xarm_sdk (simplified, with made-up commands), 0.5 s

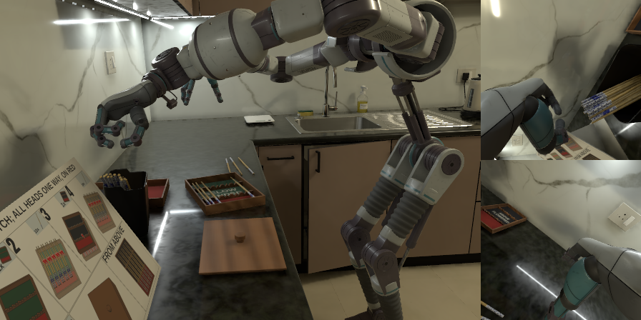R 677 -333 1065, 0 0 -100, 100 0 0, 119, tips 21 -14 152, 30 130 154, 6 130 154. L 942 434 1071, 12 69 -71, -99 6 -11, 2, tips 24 -42 133, 27 -75 136, 8 -54 93. Base. Camera 814 1361 1284, -16 -95 -28, -98 18 -4
right.set_servo_cartesian([677.2, -332.5, 1065.0, -179.9, 0.1, 90.0])
right.set_gripper_position(850)
right.move_thumb(21.3, -13.6, 151.9)
right.move_index(29.9, 129.6, 153.6)
right.move_middle(5.7, 130.3, 154.5)
left.set_servo_cartesian([942.3, 434.3, 1070.8, -171.2, 43.8, -87.3])
left.set_gripper_position(18)
left.move_thumb(24.4, -41.8, 133.1)
left.move_index(26.8, -75.1, 135.7)
left.move_middle(8.4, -54.2, 92.6)
base.move(0.0, 0.0, 0.0)

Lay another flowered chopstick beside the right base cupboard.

right.set_servo_cartesian([676.3, -331.6, 1066.5, -180.0, 0.1, 90.0])
right.move_index(30.0, 129.5, 153.6)
right.move_middle(5.7, 130.2, 154.5)
left.set_servo_cartesian([946.9, 409.4, 1049.8, -177.0, 44.2, -87.7])
left.set_gripper_position(17)
left.move_thumb(24.5, -41.9, 133.1)
left.move_index(26.7, -75.0, 135.6)
left.move_middle(8.4, -54.1, 91.9)
base.move(-0.2, 0.1, 0.0)
